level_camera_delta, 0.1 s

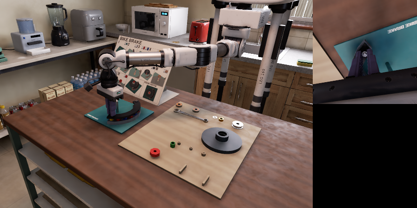R -174 471 818, 0 100 0, -74 0 67, 12. Base. Camera 536, 1 46 89, 100 -2 0

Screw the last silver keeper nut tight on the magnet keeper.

R500500500500536500515 B500500500
